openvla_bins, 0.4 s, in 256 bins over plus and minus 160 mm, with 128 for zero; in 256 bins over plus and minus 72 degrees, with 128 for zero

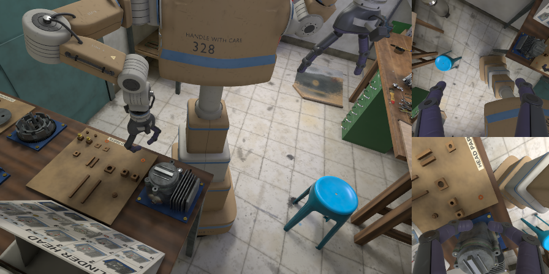R -213 34 859, -10 67 74, 75 -44 50, 24, tips 0 -21 130, 0 20 131. L 307 -167 605, -10 66 74, -99 0 -14, 126, tips 0 75 146, 0 -74 147. Base. Camera 790, 10 -66 -74

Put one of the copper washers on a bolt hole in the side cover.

112 150 172 125 144 146 48 128 128 128 128 128 128 128 128 128 128 128 128 255 128 128 128 128 128 128 128 128 128
